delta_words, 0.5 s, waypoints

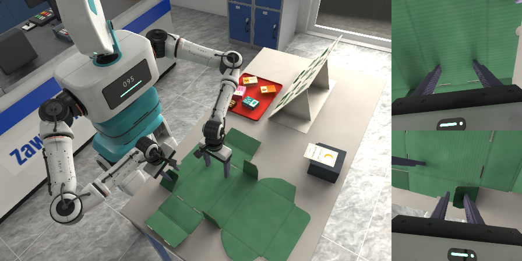R -214 983 623, 16 97 19, -61 25 -75, 40. L -27 1023 657, 0 100 0, -77 0 64, 90. Base. Camera 1818, -9 75 65, 99 12 0

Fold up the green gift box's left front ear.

R left 5 up 14 near 71 tipnear 7 tipleft 6 L left 1 down 8 away 1 tipaway 0 open 1 B500500500
